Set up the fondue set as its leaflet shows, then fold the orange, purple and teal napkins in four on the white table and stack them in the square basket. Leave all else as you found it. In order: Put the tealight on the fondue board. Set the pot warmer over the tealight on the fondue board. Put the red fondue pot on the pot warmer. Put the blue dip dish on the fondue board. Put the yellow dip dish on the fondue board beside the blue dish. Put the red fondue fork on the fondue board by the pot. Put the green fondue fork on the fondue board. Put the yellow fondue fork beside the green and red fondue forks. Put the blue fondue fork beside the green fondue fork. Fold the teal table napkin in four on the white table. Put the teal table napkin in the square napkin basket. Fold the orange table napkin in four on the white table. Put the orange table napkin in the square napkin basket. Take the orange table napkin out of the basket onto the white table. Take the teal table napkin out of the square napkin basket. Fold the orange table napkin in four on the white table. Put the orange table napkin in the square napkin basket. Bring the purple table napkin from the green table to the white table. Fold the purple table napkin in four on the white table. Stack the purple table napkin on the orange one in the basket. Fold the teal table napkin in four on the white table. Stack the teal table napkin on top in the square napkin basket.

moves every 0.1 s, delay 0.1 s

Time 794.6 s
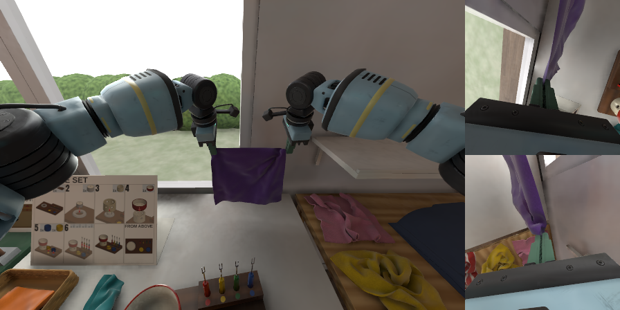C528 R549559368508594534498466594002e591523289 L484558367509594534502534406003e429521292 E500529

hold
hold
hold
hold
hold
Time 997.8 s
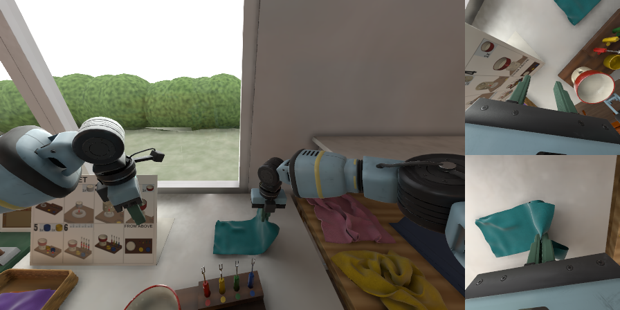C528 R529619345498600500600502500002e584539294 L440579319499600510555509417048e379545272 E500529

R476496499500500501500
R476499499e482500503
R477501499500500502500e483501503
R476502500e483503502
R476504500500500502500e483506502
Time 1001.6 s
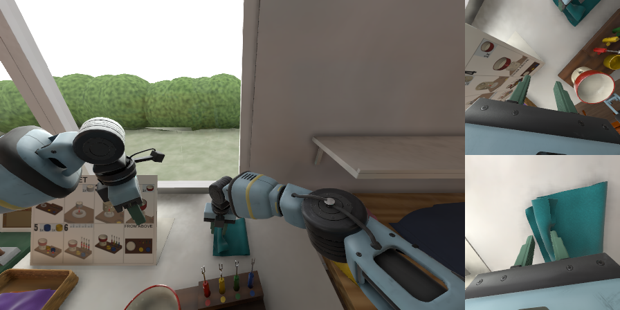C528 R486636344488599500599512499033e546557294 L440579319499600510555509417048e379545272 E500529

R494500500500500502500
R497499501
hold
hold
hold
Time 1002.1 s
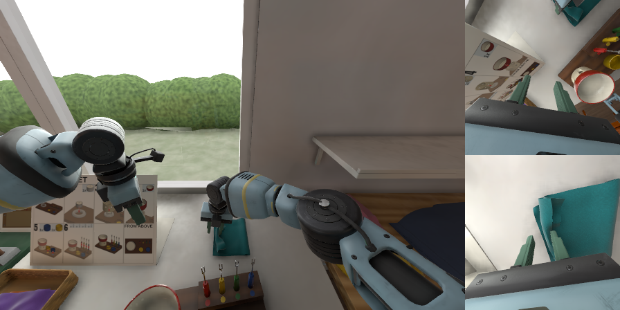C528 R483636344485599500599515499033e545557294 L440579319499600510555509417048e379545272 E500529

R497501500500500501500
R493501500500500502500
R490500500500500503500
R489499499500500503500
R488499500500500504500
R488499500500500504500
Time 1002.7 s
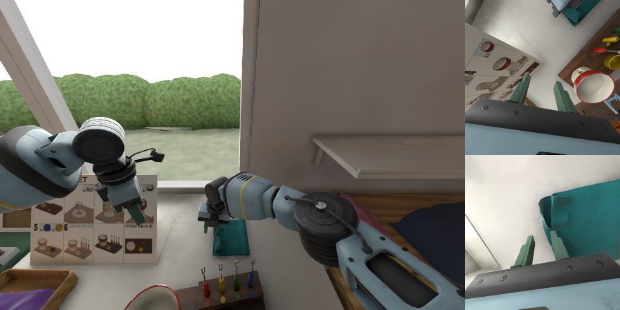C528 R479636344481598500598519499033e543559293 L440579319499600510555509417048e379545272 E500529

R491499500500500503500
R494499500501500502500
R497499500
R500499500500500501500
hold
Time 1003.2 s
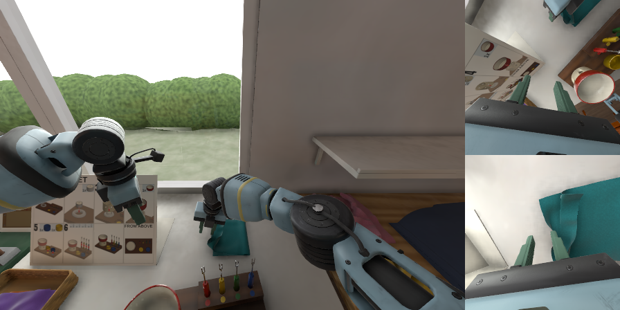C528 R475636344477597500597523499033e541559293 L440579319499600510555509417048e379545272 E500529

hold
hold
R500493500500500499497
R502486499500500498488
R507482497500500498500
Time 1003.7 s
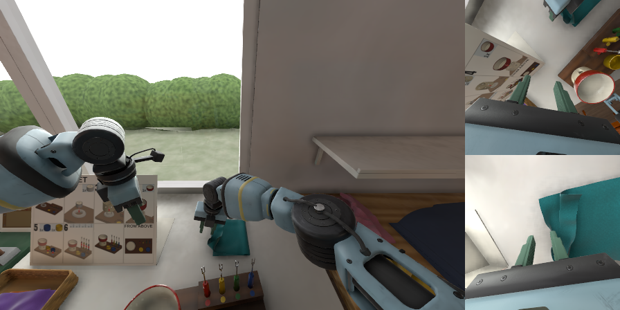C528 R475634344476597500597524499030e542559293 L440579319499600510555509417048e379545272 E500529

R514483495500500498494
R521486496e525481507
R526491496500500499494
R528497496499500498500
R528503495499500498492
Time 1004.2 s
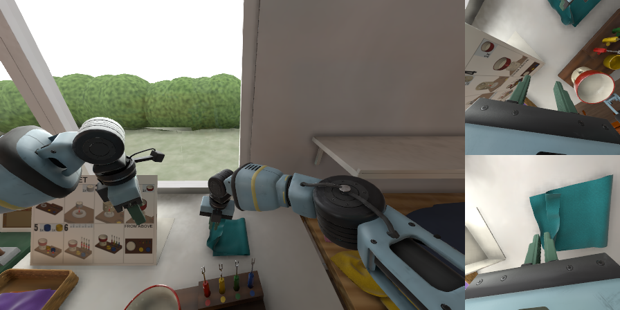C528 R483627342479598501598521499008e553550296 L440579319499600510555509417048e379545272 E500529

R526507496500500498500
R525511497500500498500
R520517498500500497500
R514522499499500497500
R505519500e495509500
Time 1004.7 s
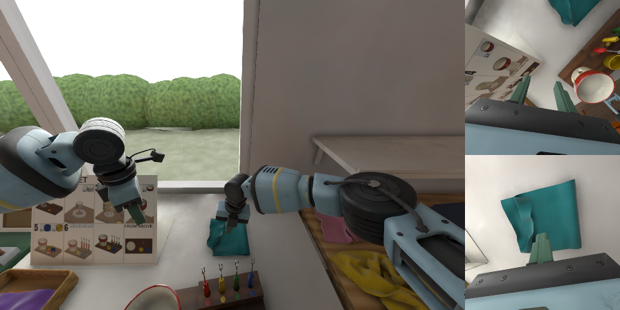C528 R497631340483599500599517499000e564550297 L439579319499600510555509417048e379545272 E500529

R499513499
R497505500
hold
hold
hold
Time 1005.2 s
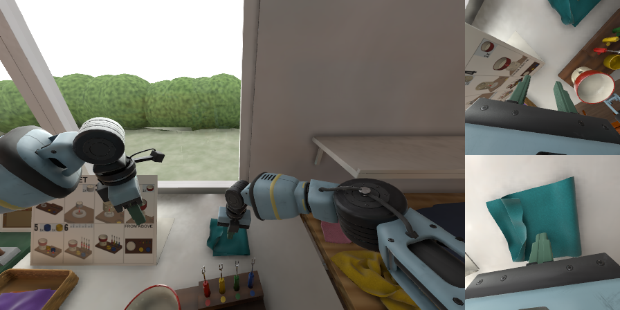C528 R498637340485599499599515499000e563553297 L440579319499600510555509417048e379545272 E500529

R496500500
R492500500
R488501500
R486501500
R484500500
R485499500
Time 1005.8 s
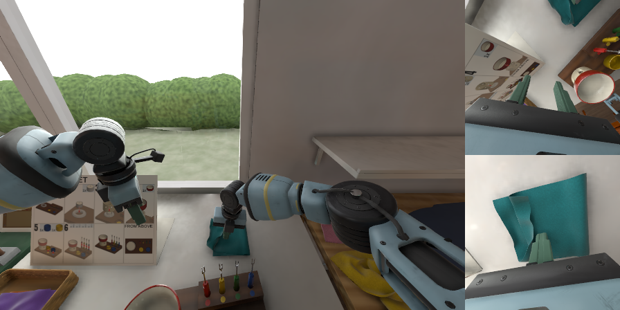C528 R493638340485599499599515499000e558554297 L440579319499600510555509417048e379545272 E500529

R484500500501500501500
R485500500501500502500
R485500500500500502500
R485500500500500502500
R484501500500500503500
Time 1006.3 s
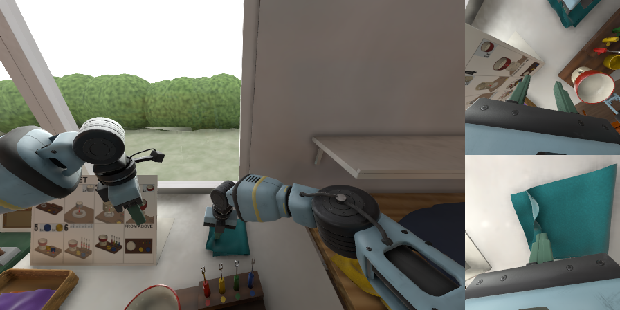C528 R485637340483599500599517499000e551556296 L440579319499600510555509417048e379545272 E500529

R484500501500500503500
R484500500500500504500e489501498
R484500500500500504500
R488499500500500504500
R492499500500500503500
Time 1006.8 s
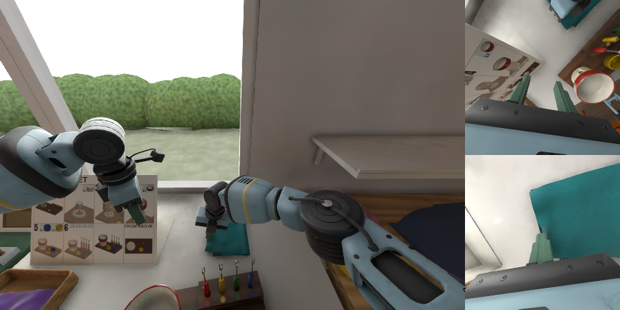C528 R476637340477597500597523499000e545558294 L440579319499600510555509417048e379545272 E500529

R497500501
hold
hold
hold
R502490500500500499500
R505480500500500497510
